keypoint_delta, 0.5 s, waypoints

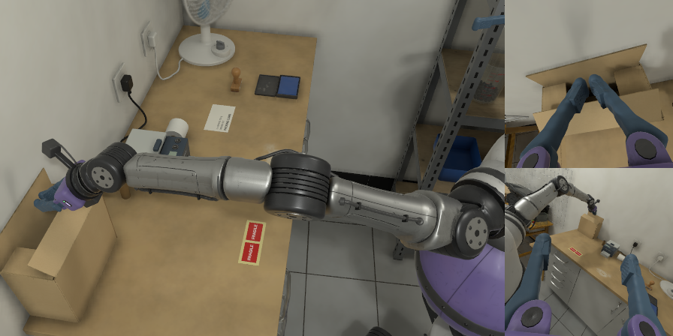R 538 537 911, -91 7 -42, -42 -4 91, 100. L -399 708 584, -79 60 13, 16 0 99, 3. Camera 965, 1 72 69, 100 -1 0

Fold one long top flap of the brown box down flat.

R500500500 L472512503498496505496496496
